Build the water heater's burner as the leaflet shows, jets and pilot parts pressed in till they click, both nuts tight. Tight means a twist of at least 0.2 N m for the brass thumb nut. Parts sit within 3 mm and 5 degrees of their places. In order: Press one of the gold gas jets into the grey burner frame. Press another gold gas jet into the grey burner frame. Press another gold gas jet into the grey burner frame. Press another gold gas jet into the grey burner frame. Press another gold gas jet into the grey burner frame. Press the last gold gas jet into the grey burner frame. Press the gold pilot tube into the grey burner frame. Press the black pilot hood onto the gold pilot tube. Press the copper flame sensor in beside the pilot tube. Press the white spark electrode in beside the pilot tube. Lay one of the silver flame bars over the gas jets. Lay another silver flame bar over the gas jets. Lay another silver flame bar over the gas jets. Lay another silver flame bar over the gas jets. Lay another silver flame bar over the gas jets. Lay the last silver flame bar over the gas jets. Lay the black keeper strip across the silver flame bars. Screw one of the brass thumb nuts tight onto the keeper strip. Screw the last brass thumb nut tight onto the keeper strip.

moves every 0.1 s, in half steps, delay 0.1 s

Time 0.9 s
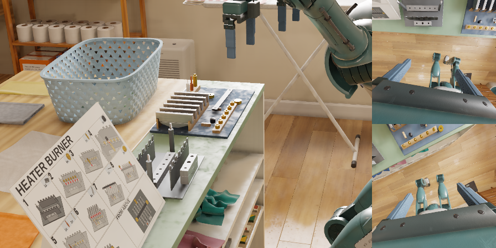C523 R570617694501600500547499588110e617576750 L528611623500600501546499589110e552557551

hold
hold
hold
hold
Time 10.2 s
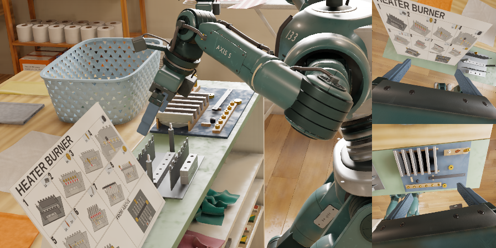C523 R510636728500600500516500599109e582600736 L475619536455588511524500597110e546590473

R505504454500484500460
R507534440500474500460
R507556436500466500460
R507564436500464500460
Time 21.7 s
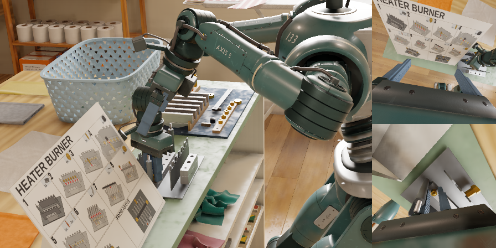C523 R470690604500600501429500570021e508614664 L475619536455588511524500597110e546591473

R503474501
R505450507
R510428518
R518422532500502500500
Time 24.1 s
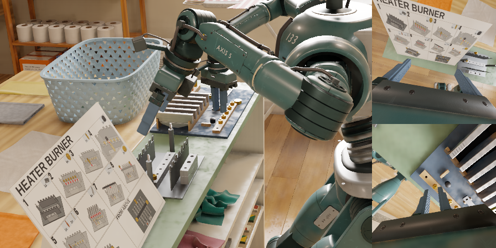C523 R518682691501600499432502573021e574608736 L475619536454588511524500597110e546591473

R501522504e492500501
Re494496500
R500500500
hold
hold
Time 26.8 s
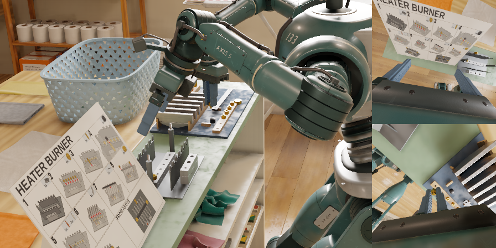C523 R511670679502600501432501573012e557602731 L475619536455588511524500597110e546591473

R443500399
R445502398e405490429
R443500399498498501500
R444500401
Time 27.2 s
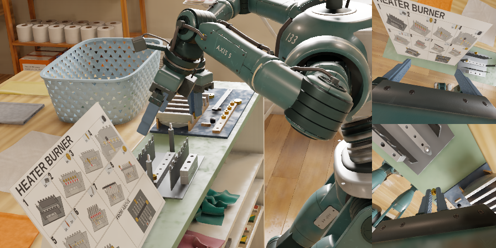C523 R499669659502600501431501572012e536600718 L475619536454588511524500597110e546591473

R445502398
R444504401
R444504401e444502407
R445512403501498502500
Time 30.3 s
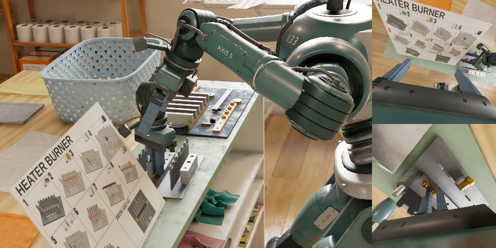C523 R472689611500600501429500571012e509613672 L475619536454588511524500597110e546591473

R501524502
R498500501
R501500502
hold
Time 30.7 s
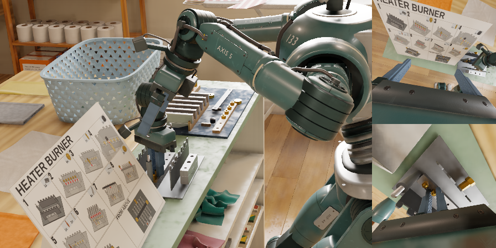C523 R472690611501600501429500570012e509614672 L475619536455588511524500597110e546591473

hold
hold
hold
R501498502
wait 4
R500500500500500500500
hold
hold
hold
R500500500500500500510
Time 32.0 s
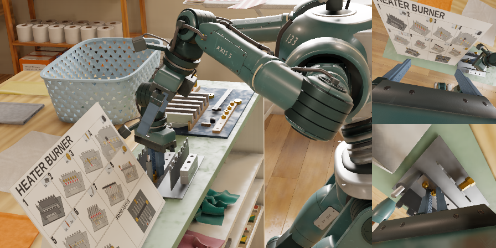C523 R472690611501600501429500570012e509614672 L475619536454588511524500597110e546591473

R500500500500500500509
hold
hold
R500492500
R501470502
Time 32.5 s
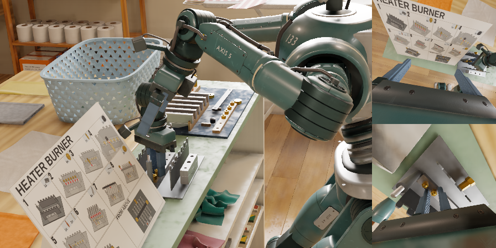C523 R472690611501600501429500570021e509614672 L475619536455588511524500597110e546591473

R502444506
R507420514
R516408526500502500500
R528412550e519444559
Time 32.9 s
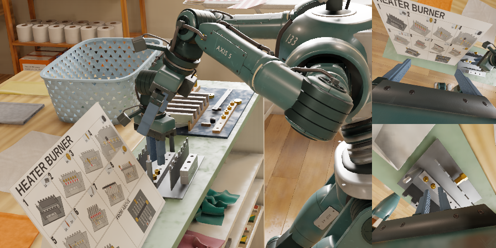C523 R472682612500600501429500571021e509608675 L475619536455588511524500597110e546591473

R538430571e530448579
R546456588
R551480597
R552498600499502498500
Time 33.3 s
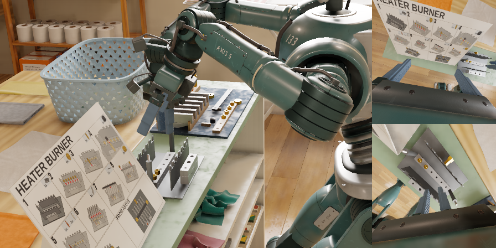C523 R479665623500600500430500571021e515599690 L475619536455588512524500597110e546591473

R553510602
R555514602501502497500e567504587
R555514602e576498583
R555512602
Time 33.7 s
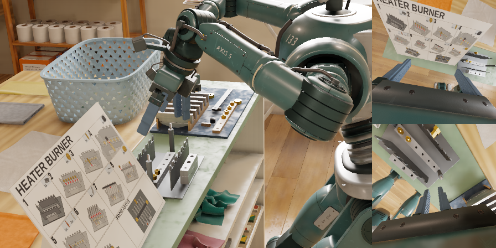C523 R491665646501600500431501572021e528599710 L475619536455588512524500597110e546591473

R555514603
R554514604502502499500
R553514602
R555514602
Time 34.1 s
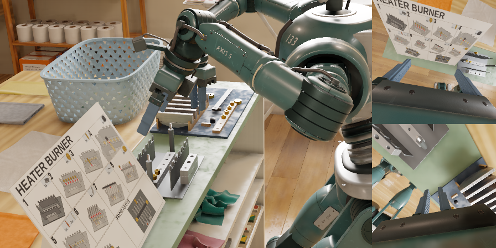C523 R503668667501600500431501572021e547601726 L475619536455588512524500597110e546591473

R554518600
R554526600501502497500
R550538595
R544556582
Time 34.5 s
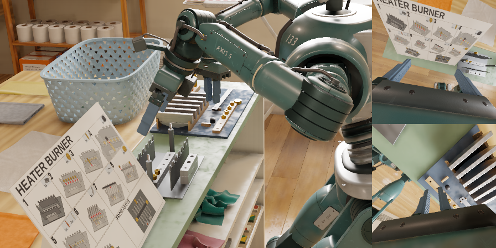C523 R514671688501600500432501573021e570606735 L475619536455588512524500597110e546591473

R533566563
R519562536
R507546514
R501522502
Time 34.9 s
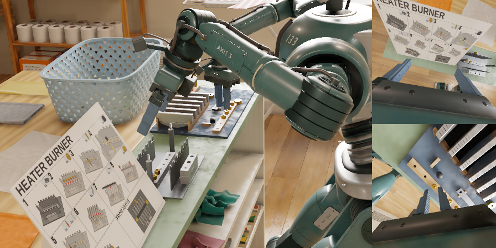C523 R521684700502600499432502573021e583610737 L475619536454588511524500597110e546591473

R500506500500502500500
hold
R500500500
R499504498e494486500
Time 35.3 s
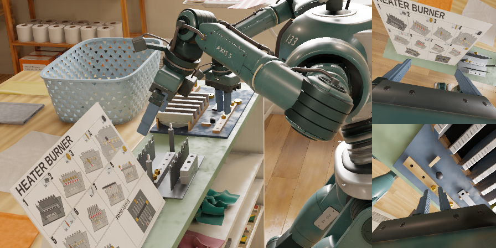C523 R521686701502600499433502574021e583611737 L475619536454588511524500597110e546591473

R499512498
R499518498
R500522500
R498514501
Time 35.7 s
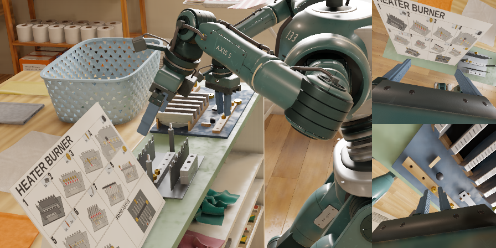C523 R521688701502600499433502574021e581609737 L475619535455588511524500597110e546590473

R500508500
hold
hold
hold
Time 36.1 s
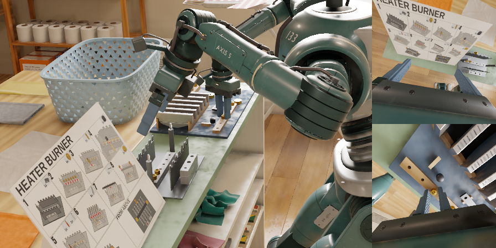C523 R521691701502600499433502574021e580610737 L475619536455588511524500597110e546591473

R500500500500500500479
hold
hold
hold
R500492500
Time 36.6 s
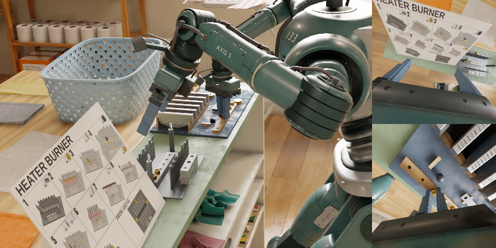C523 R521691701502600499433502574012e580610736 L475619536455588511524500597110e546590473

R499474498
R494456489
R483444470
R469440447
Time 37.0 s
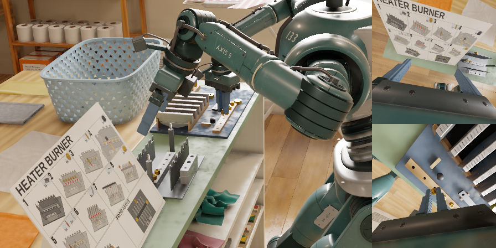C523 R521684699502600499433502574012e581609737 L475619536454588511524500597110e546590473

R456448424500498500500
R450462414
R448470406e398482474
R448476406498500501500e399480466
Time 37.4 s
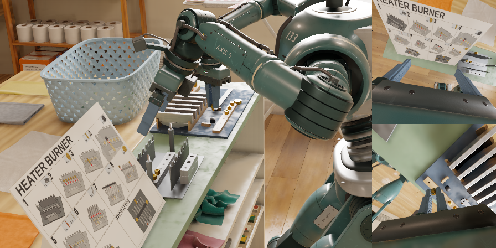C523 R512675684502600500432501573012e567607734 L475619536454588511524500597110e546590473

R448478406499498503500
R448478406
R447476404
R447478404498498501500
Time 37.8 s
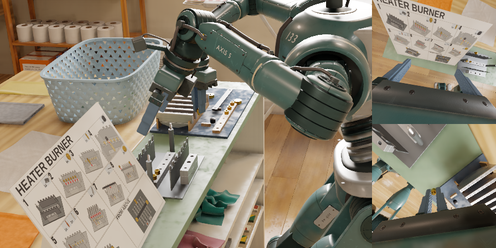C523 R502670667501600500431501573012e546603726 L475619536455588511524500597110e546591473

R448478406
R449476408500498500500e425486427
R449478408e432482422
R448482406
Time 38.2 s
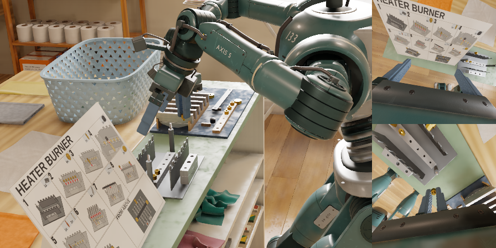C523 R490665646502600501430501572012e528601711 L475619536454588511524500597110e546590473

R448494406
R452510411498498501500
R454536419
R462562433501498502500
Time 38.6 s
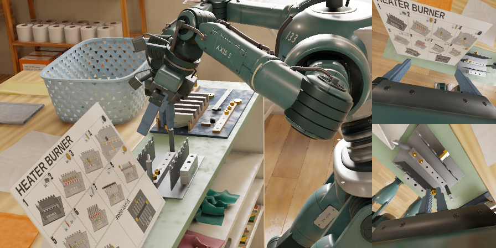C523 R480664629502600501430501572012e516601693 L475619536455588511524500597110e546590473

R473584454501498502500e478540444
R485586476
R493572492
R497548499
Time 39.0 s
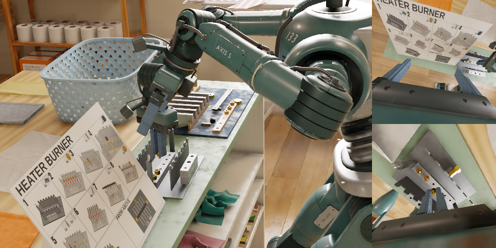C523 R474681618501600501429500571012e511609680 L475619536455588511524500597110e546590473

R499522503
R501508502
hold
hold
hold
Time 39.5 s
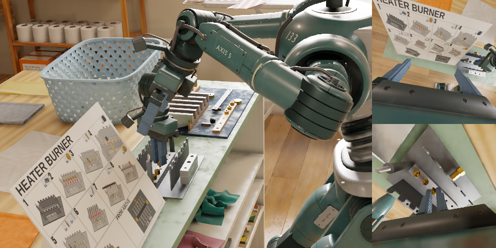C523 R474686618501600501429500571012e511613680 L475619536455588511524500597110e546591473

R502504499
R502506499
R502510499
R500510500
R500512500
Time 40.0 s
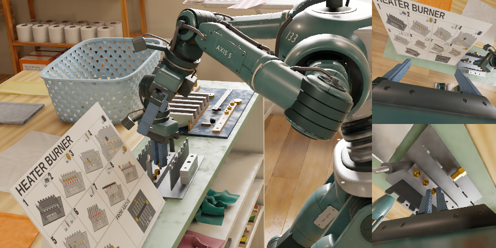C523 R474687618501600501429500571012e511613679 L475619536455588511524500597110e546591473

R500510500
R500508500
R500506500
R500508500
R500512500
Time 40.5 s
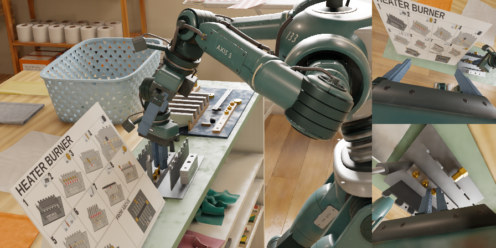C523 R474689618501600501429500571012e511614679 L475619536454588511524500597110e546591473

R500514500
R500516500
R501518502
R501520502
R501522502
R501524502
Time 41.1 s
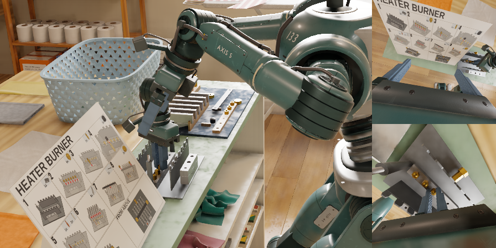C523 R474689618500600501429500571012e511615679 L475619536454588511524500597110e546591473

R501524502
R500500500
hold
R500500500500500500500
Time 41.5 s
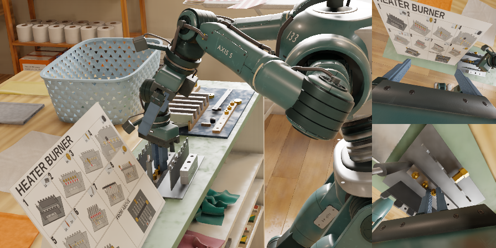C523 R474690618500600501429500571012e511615679 L475619536454588511524500597110e546591473

hold
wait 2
R501498502
hold
hold
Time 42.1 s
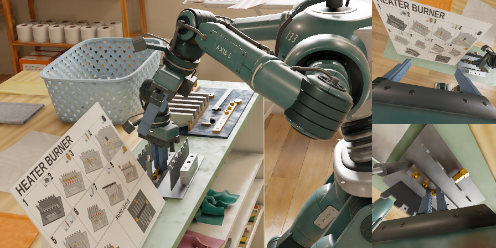C523 R474690618500600501429500570012e511615679 L475619536455588511524500597110e546591473

hold
hold
R501496502500500500510
R501496502500500500509
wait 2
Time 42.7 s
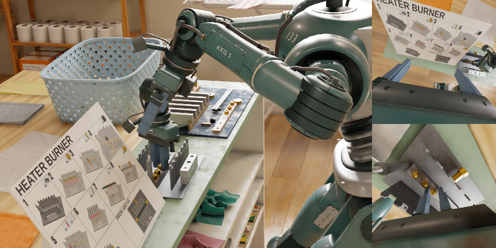C523 R474689618500600500429500571020e511615680 L475619536454588511524500597110e546591473

R500490500
R500468500
R504440505
R509414514
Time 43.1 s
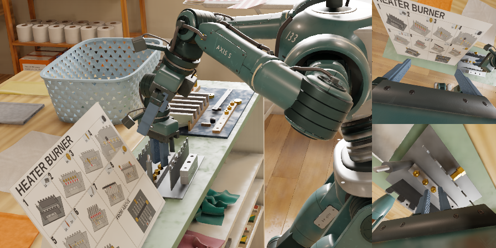C523 R474686618500600501429500571021e511614680 L475619536455588511524500597110e546591473

R518406532e512448540
R528414556e523448560
R541438579e536460578
R550466593499502498500e548478589
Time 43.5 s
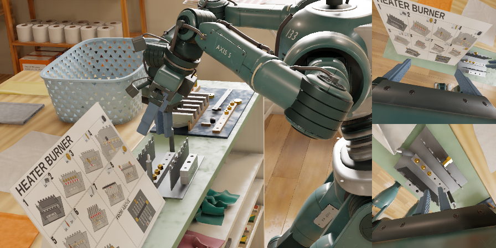C523 R479667626500600501429500571021e514603689 L475619536455588511524500597110e546590473

R552484600
R555502603501502497500
R555510603
R555514603501502497500
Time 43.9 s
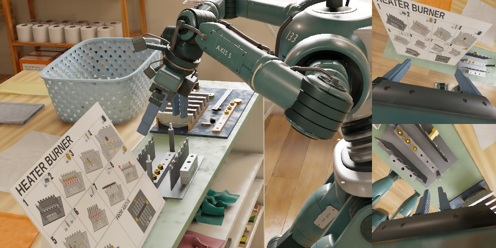C523 R488664644500600500430500571021e526601708 L475619536455588511524500597110e546591473

R554514604e589504577
R554514604500502500500e597502570
R556514605
R555512603
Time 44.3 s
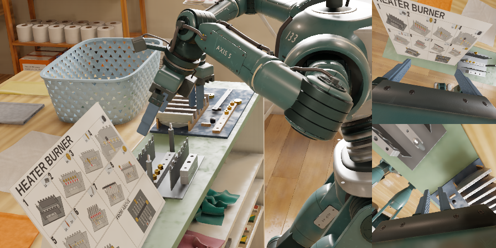C523 R500666666501600500431501572021e544602725 L475619536455588512524500597110e546591473

R555514603501502497500 L500500500
R555514603
R555518603
R553526602502502499500
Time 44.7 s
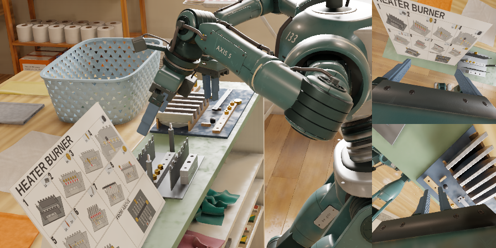C523 R512669687501600499432502573021e568605735 L475619536455588511524500597110e546591473

R550542593
R544558582
R531564559
R517560530
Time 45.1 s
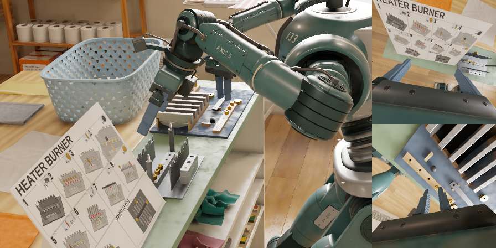C523 R523679707502600499432502574021e588609737 L475619536455588511524500597110e546591473

R506544511
R501520502
R500504500500502500500
hold
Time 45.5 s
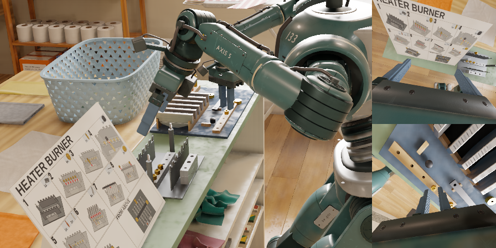C523 R524686710502600499432502574021e590610737 L475619536455588511524500597110e546591473

hold
R497508499
R497518499
R497522499
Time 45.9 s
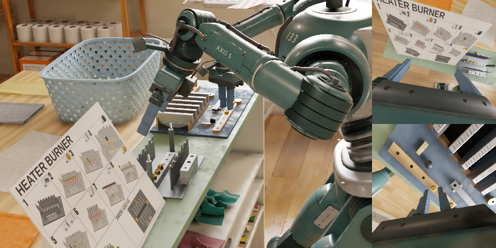C523 R524687710502600499433502574021e589610737 L475619536455588511524500597110e546591473

R500518500
hold
R499504498
hold
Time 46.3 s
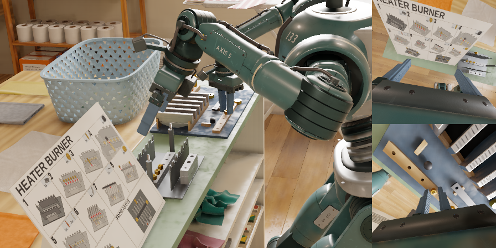C523 R524690709502600499433502574021e588610737 L475619536455588511524500597110e546591473

R500500500
R500500500500500500479
hold
R500500500
hold
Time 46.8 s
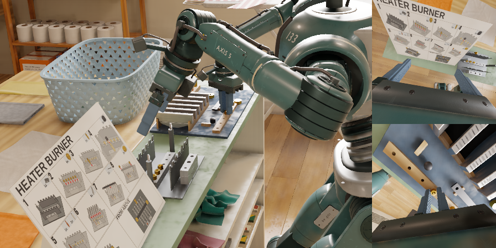C523 R524691709502600499433502574012e588610737 L475619536455588511524500597110e546591473

R500496500
R500480500
R498460494
R487444475
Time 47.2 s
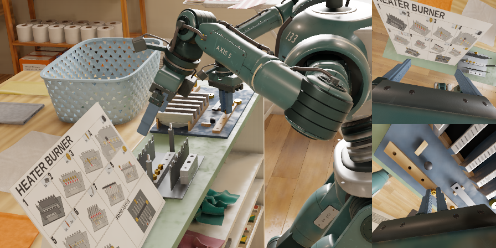C523 R524689709502600499433502574012e588610737 L475619536455588511524500597110e546591473

R473440452e465488502
R460448427500498500500e434484498 Le500498500
R450460414e411484493
R448468406500498500500e400488488
